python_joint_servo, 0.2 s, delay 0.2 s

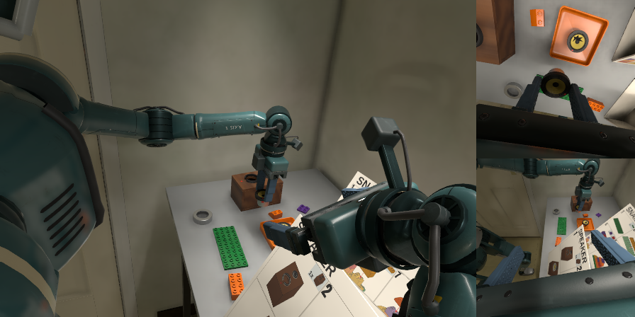R joints 52 45 -25 110 -68 84 -46, 418 -121 411, -1 85 -52, 98 12 17, 110. L joints 59 33 -49 65 -122 103 21, 556 296 149, -8 0 -100, 1 -100 0, 45. Torso joints 437. Base. Camera 198 -415 672, 32 82 -47, 94 -33 6
right.servo_j([0.914, 0.790, -0.435, 1.917, -1.179, 1.472, -0.796])
right.gripper.move(0.110)
left.servo_j([1.030, 0.572, -0.850, 1.137, -2.123, 1.791, 0.375])
left.gripper.move(0.045)
torso.move(0.437)
base.move(0.000, 0.000, 0.000)

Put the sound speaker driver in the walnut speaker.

left.servo_j([1.192, 0.607, -0.983, 0.812, -2.113, 1.708, -0.542])
left.gripper.move(0.036)
